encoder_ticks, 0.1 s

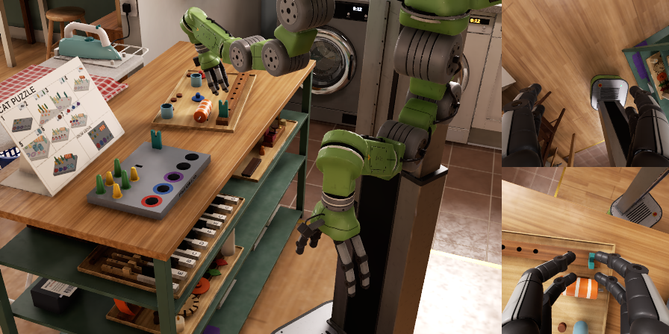R joints 89 25 37 38 105 145 -25, 23 -690 134, -27 21 -94, 60 80 0, 28, tips 18 -22 147, 18 22 147, -18 22 146, -18 -22 146. L joints 18 -33 94 56 74 -164 146, 424 309 226, 0 0 -100, 0 -100 0, 126, tips 18 74 147, 18 -74 147, -18 -74 147, -18 74 147. Torso joints 829. Base. Camera 1089 948 1016, -50 -69 -53, -81 59 1
3060,2330,2471,2479,3246,3702,1769,28,18,-22,147,18,22,147,-18,22,146,-18,-22,146,2255,1678,3121,2690,2895,179,3712,126,18,74,147,18,-74,147,-18,-74,147,-18,74,147,829,0,0,2048

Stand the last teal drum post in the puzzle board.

3073,2293,2492,2495,3230,3737,1797,28,18,-22,147,18,22,147,-18,22,146,-18,-22,146,2255,1677,3121,2689,2895,180,3713,126,18,74,147,18,-74,147,-18,-74,147,-18,74,147,829,0,0,2048
